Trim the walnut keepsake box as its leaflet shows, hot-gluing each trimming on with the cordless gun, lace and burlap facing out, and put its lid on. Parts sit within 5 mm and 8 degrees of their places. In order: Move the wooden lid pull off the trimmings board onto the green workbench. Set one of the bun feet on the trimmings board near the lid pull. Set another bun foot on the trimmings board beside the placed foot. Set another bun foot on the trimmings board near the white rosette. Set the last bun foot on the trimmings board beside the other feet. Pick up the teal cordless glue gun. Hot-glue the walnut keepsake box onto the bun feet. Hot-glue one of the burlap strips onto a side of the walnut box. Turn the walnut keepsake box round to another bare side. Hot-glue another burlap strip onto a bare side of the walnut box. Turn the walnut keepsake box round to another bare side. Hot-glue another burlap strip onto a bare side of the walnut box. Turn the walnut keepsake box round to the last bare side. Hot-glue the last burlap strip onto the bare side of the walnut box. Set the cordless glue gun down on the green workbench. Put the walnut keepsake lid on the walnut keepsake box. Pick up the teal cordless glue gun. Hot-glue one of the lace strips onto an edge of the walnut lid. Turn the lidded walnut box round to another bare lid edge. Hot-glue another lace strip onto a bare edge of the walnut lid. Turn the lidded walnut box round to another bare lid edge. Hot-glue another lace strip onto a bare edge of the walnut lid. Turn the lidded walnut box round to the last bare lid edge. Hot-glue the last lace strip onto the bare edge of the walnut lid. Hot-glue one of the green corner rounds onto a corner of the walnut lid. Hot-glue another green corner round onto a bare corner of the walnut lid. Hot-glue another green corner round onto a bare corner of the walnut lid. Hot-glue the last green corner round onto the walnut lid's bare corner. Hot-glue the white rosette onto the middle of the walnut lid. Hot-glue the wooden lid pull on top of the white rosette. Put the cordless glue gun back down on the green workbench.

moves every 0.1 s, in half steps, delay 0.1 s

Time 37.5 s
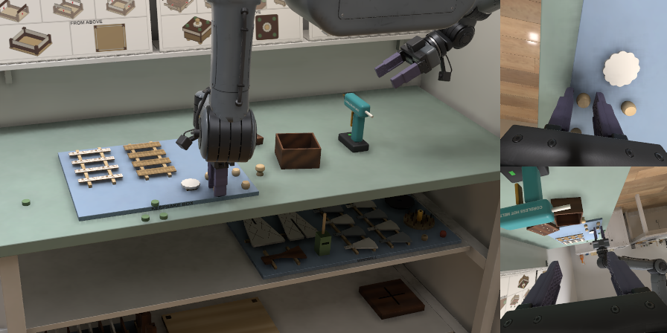C526 R588654697418549471534500406070e676573661 L486706639500600500466500594033e492631552

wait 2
R502512510497504507500
R504530521494512515500
R504554536493520523500
R507572551490522528500
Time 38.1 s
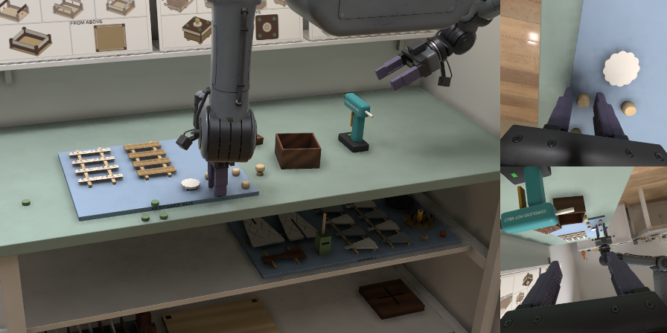C526 R589659700413542474528500404070e672580661 L486706639500600500466500594033e492631552

R507586557493514523500
R503590560498502510500e398556564
R501586559505488489500e386528576 L499500502
R503578555512478472500
